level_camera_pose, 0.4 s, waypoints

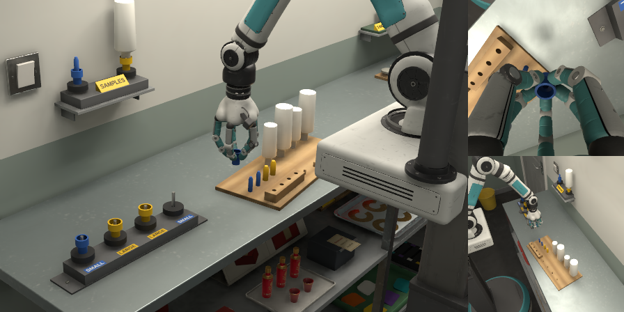R 33 723 1564, 1 100 1, -77 0 64, 21, tips 0 -18 146, 16 -5 146, 11 15 145, -12 16 146, -18 -6 146. Base. Camera 865, 2 42 91, 100 -4 0
R508681641501600501423500564021t500500500i500500500m500500500r500500500l500500500 B500500500

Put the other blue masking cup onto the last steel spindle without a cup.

R480677619500600500423500564006t500520488i474509481m483480482r518476481l529506480
